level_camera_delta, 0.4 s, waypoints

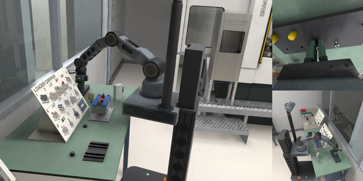R -361 605 1639, 0 100 0, 8 1 100, 8. Base. Camera 1516, 2 34 94, 100 -6 0

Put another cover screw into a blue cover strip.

R513459466500500500492 B500500500
